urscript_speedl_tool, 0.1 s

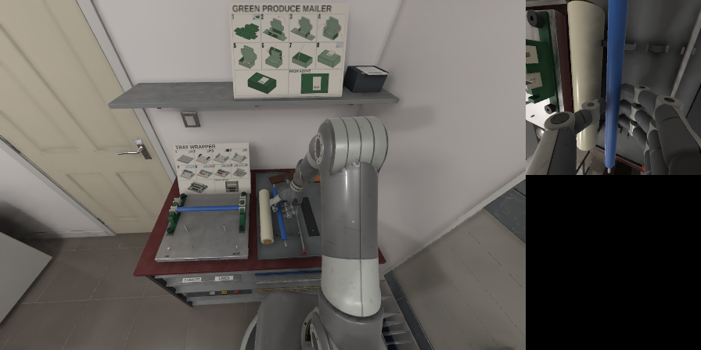R 87 740 517, -34 94 -3, 94 34 9, 18, tips 0 -22 175, 30 19 178, 0 19 178, -30 19 178. Base. Camera 816, 0 69 72, 100 0 0

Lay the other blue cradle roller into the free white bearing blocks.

speedl(in_tool([0.036, -0.154, -0.111, -0.07, -0.21, -0.62]), a=5)
rq_move(250)
set_thumb([0.000, 0.000, 0.000])
set_index([0.000, 0.000, 0.000])
set_middle([0.000, 0.000, 0.000])
set_ring([0.000, 0.000, 0.000])
set_base([0.000, 0.000, 0.00])
